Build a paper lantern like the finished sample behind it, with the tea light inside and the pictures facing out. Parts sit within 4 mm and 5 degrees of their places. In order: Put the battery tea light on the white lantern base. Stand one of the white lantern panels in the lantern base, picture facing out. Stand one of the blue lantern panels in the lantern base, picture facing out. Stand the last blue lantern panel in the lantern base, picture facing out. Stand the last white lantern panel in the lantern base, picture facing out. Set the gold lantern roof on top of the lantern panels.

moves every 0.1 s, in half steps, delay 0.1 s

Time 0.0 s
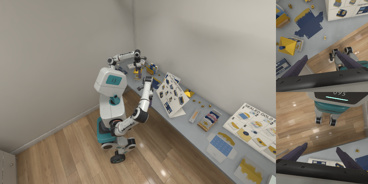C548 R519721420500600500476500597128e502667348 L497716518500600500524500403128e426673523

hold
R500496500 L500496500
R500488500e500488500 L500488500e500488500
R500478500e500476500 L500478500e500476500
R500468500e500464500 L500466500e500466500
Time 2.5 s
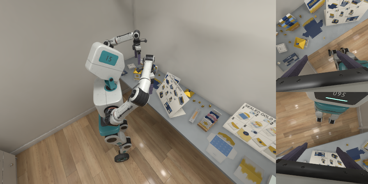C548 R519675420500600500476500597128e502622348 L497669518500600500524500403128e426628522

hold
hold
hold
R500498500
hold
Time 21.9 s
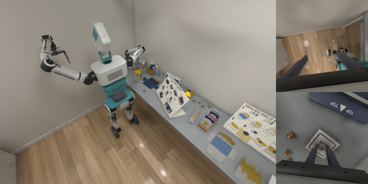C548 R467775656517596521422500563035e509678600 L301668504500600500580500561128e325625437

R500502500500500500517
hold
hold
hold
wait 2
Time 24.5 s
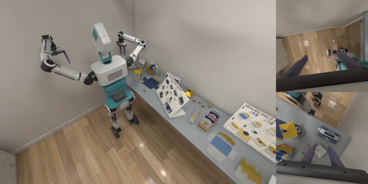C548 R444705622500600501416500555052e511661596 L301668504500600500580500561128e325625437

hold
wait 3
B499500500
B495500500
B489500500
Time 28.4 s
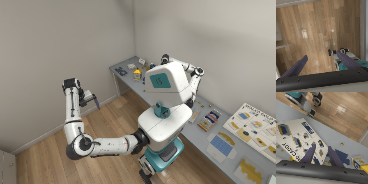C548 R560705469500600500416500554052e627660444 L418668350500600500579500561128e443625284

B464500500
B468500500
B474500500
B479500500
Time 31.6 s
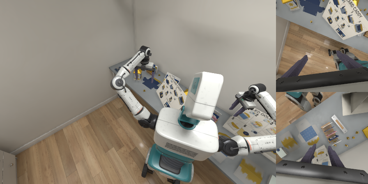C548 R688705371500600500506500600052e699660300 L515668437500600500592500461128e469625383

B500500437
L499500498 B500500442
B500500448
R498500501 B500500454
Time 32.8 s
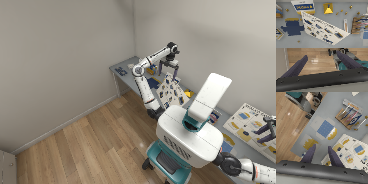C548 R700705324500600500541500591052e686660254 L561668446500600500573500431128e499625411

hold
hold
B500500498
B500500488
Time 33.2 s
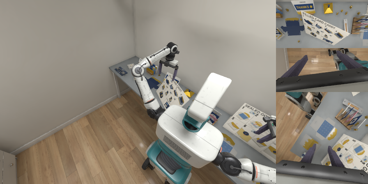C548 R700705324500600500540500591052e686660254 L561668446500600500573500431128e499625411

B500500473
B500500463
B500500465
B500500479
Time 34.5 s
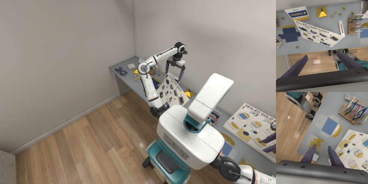C548 R701705310500600500550500587052e679660241 L574668445500600500565500424128e509625417

L483490504506496500500
L478488504506496500500
L473486506507496498500e477500487
L469484508508494497500e472500483
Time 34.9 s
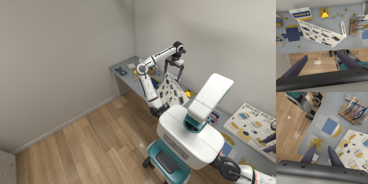C548 R701705310500600500550500587052e679660241 L571666446501600504567502426128e506626416

L468482506507494495500e469504483
L463484505505496494500e465510485
L462486504505498491500e459514485
L462488501504500490500e457520488
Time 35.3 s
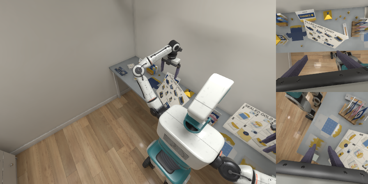C548 R701705310500600500550500587052e679660241 L564663448504600509570503429128e499627413

L462490498499504486500e454528491
L464496495496508483500e453536493
L468500493493512481500e454542497
L473502492493516478500e456548501
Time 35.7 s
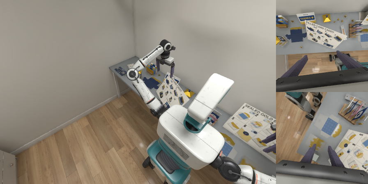C548 R701705310500600500550500587052e679660241 L556661447516598509568496427128e489633410

L477504487494520476500e458554503
L482506484494524476500e463558505
L488508484496526475500e469560510
L496508483496528475500e477562514
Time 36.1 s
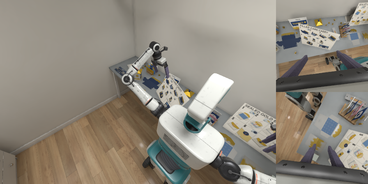C548 R701705310500600500550500587052e679660241 L551661445534594501554481418128e479645411

L503506479498532475500e486562519
L508504475501536474500e493564523
L515500474503538473500e502562528
L521496470505540473500e507558528
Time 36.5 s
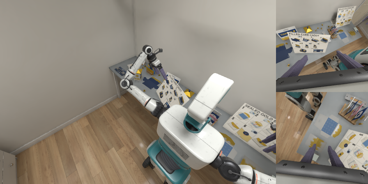C548 R701705310500600500550500587052e679660241 L551663440551585489528472408128e476660415

L526492467507542474500e516550530
L529490461510544474500e525548538
L531486458511546475500e534542540
L534484458514548478500
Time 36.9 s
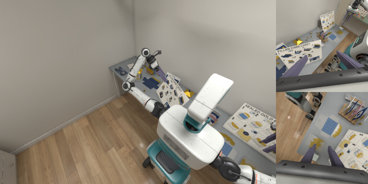C548 R701705310500600500550500587052e679660241 L556661433562574475492475404128e479672422

L543490463510542482500e555524543
Re500502500 L559500472501532493500e561514546
L573514481490518505500e566502543
Re500500500 L580522488487508515500e568492538
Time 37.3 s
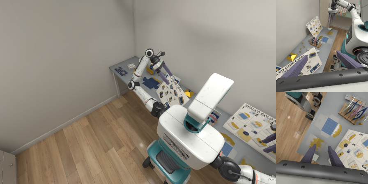C548 R701705310500600500550500587052e679660241 L566659425561568461460484410128e490677432

L580528488487504521500e567486533
L577528485493502523500e563478526
L573530481497500524500e559472520
L568530480499498526500e560466516
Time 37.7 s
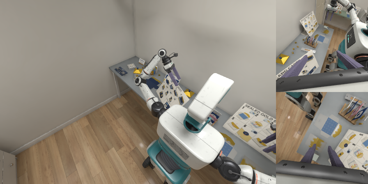C548 R701705310500600500550500587052e679660241 L583665422549573452459471414128e505674440

L564532479503496527500e559464512
L557532481507496525500e557462508
L550530483511494523500e550456501
L544528486513492525500e544452496
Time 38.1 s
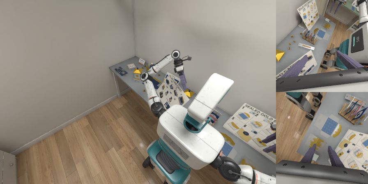C548 R701705310500600500550500587052e679660241 L597672418534582454467465412128e519666443

L539528489514490523500e542448492
L532528494517490520500e538454491
L527526500518490519500e533454487
L523524504518488519500e530454484
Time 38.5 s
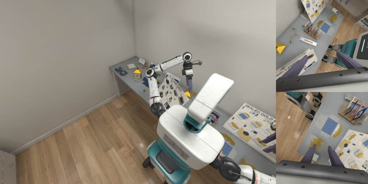C548 R701705310500600500550500587052e679660241 L606678415520592466479470407128e528655441

L517520507519488517500e526458483
L512516511519488514500e523460483
L509514514518488513500e519464482
L507512514516488512500e516466482
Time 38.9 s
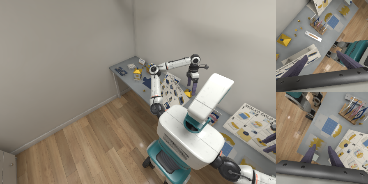C548 R701705310500600500550500587052e679660241 L610683417510598481491481402128e534646437

L507510514516490509500e513470482
L504506514515490508500e509474484
L501504514513492506500e508478485
L502502513510494506500e508482488
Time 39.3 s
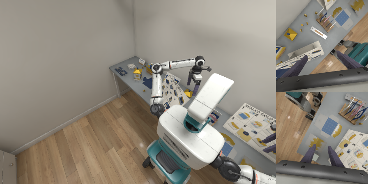C548 R701705310500600500550500587052e679660241 L611685420503600493500493400128e537639434

L502502510507494504500e506486490
L499502507506496502500e501490493
L499500504504498501500
hold
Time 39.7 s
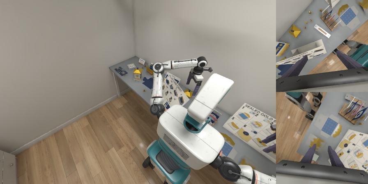C548 R701705310500600500550500587052e679660241 L611685422500600499504499400128e539636431

hold
L516516491500508500460
L533534478500516500460
L549550469500524500460
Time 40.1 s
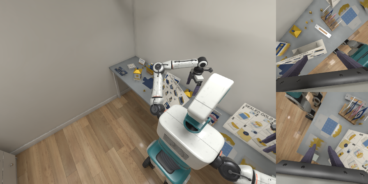C548 R700705310500600500550500587052e679660241 L613686422500600500503500400128e540636431

L559560464500530500460
L561564461500532500460e561514495
L563564459499532499460e562514491
L563564462499532499460
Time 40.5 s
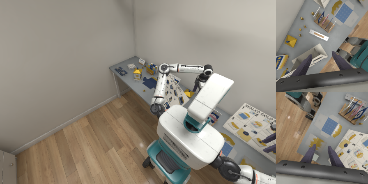C548 R701705310500600500550500587052e679660241 L624699414499600500482500402088e552639431

L563566462500532500460
L563564459501532499460
L563564459500532497477
L564564461499532499500e564530476
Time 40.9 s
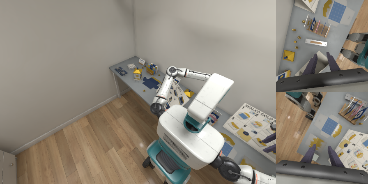C548 R701705310500600500550500587052e679660241 L638713405499600500458500409033e567645428

L563564462499532499500
L564564461501532499500
L564564461501532499500
L560562462500532497500
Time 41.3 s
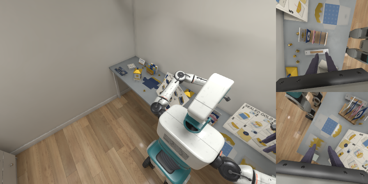C548 R701705310500600500550500587052e679660241 L652727397499600500437499422029e582653422

L557558465500530497500
L546546472501524499500e543530461
L533532478500516500500
L518516489499508499500
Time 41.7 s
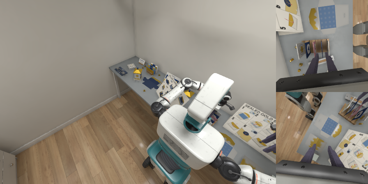C548 R701705310500600500550500587052e679660241 L664740389499600500422499438029e594662413

hold
hold
L500500500501500499500
L500500500
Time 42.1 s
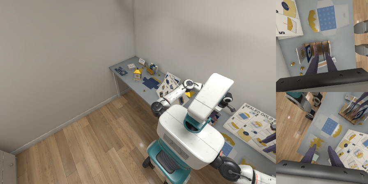C548 R701705310500600500550500587052e679660241 L666742388500600499420499440029e596664411

hold
L499504501
L499520499
L497540495500502500500
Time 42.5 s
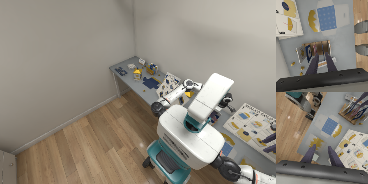C548 R701705310500600500550500587052e679660241 L666742388500600500420500441029e596664411

L497548495
L499548499
L500546500
L500538500e507514495
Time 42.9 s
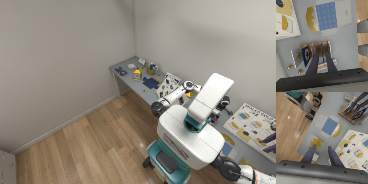C548 R701705310500600500550500587052e679660241 L666751387500600500419500441029e596669412

L500522500
hold
hold
L500500500500500500471
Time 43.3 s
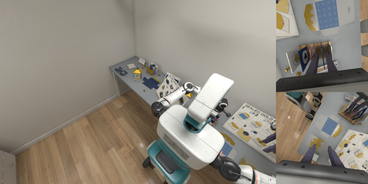C548 R701705310500600500550500587052e679660241 L666757387500600500419500441029e597671411

hold
L500500500
hold
hold
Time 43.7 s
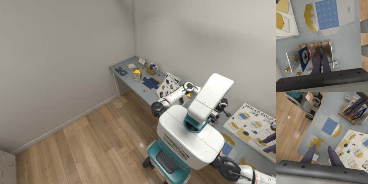C548 R701705310500600500550500587052e679660241 L666757387500600500419500441002e597671411

hold
hold
hold
R498502506
R490508526500504500500
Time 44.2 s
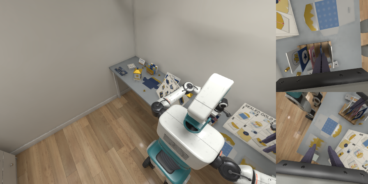C548 R701705310500600500550500587052e679660241 L666757387500600500419500441002e597671411

R478522558500510497500
R460536590500514497500e518474558
R443548604500516500500e519470575
R435552597501516501500e516476576
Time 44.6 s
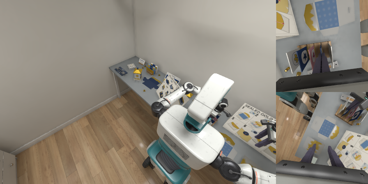C548 R696710321501600500555500583052e681657249 L666757387500600500419500441002e597671411

R439546575501514501500e511486560
R460530545501510501500e505492537
R483512517
R497502503
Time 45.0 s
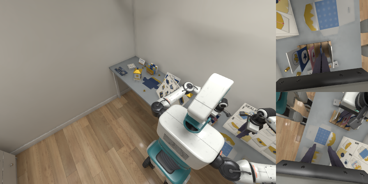C548 R684719338501600499563500577052e684653263 L666757387500600500419500441002e597671411

R500500500501500501500
hold
L500496500
L500474500
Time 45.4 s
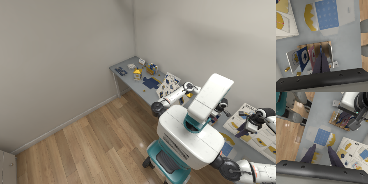C548 R683720338500600500564500577052e684653263 L666757387500600500419500441002e597671411

L500450500
L499428501
L497414500e491454498
L492402501501502501500e487446497
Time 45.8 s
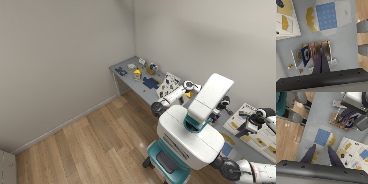C548 R683720338500600500564500577052e684653263 L666747387500600500419500441002e596666412

L485396502e480446501
L475396507499502501500e474448509
R499502504500500500477 L464398511499502501500e467448513
R488510519500504500500 L454404513e457448518
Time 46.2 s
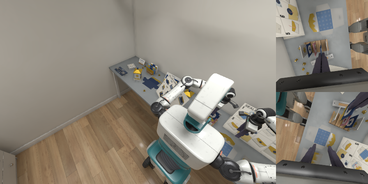C548 R683720338500600500564500577052e684653263 L662725388500600500418500442002e591654413

R475520540500508500500 L443412516e449452524
R464528559500510500500 L429420520499502501500e440458532
R456534571500512500500 L421430523e431464535
R452538578503512500500 L414440525499502501500e426470536
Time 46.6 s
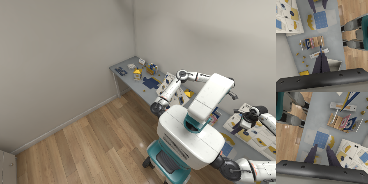C548 R679723346500600499567500574030e685652272 L650705391501600500418501443002e580644418

R452538578503512500500 L408448525
R452538578501514501500 L402458526500502503500
R452538578501514501500 L401468527500502503500
R454538576503512500500 L398480530e409498534
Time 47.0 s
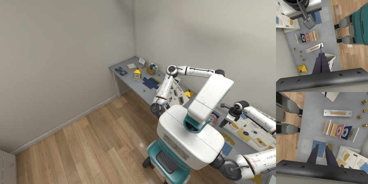C548 R668732363500600500574500567029e684653290 L630693397501600500417501445002e562639427

R456534571503512500500 L396492530499502501500e404506533
R465528557501510501500 L397506529e406520531
R476520543500506500500 L405520526500502503500e412528527
R489510522 L433534518
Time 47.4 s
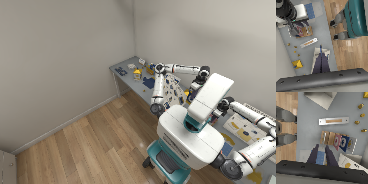C548 R659739378499600500580501560029e679656307 L608691403501600500416501446002e541640434

R498502506503502500500 L462540509
R500500500 L486528504
hold
hold
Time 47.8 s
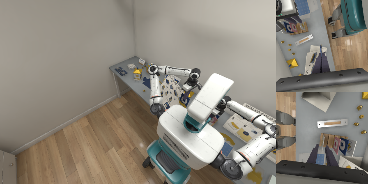C548 R657741381499600501581500558029e678657310 L598698406500600500416500446002e532645437

hold
R501522501499498499500
R503546503
R501556501 L500500500
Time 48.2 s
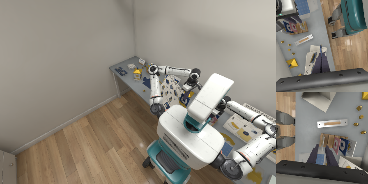C548 R657742381500600500581500559029e678657310 L598698406500600500416500446002e532645437

R501552501
R500546500
R500540500e498514511
R500524500
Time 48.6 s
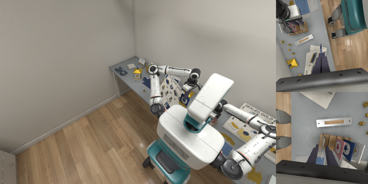C548 R658754381500600500581500559029e679663313 L598698406500600500416500446002e532645437

hold
hold
R499500501500498500471
R499500501
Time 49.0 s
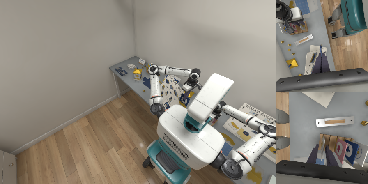C548 R658757381500600500581500559029e679664313 L598698406500600500416500446002e532645437

hold
hold
hold
hold
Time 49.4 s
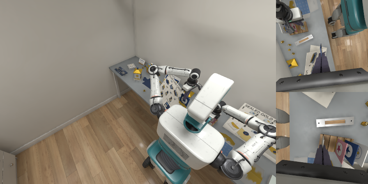C548 R657757381500600500580500560002e678664314 L598698406500600500416500446002e532645437

hold
hold
R500476500
R501454499500502500500
R504452496500512500500
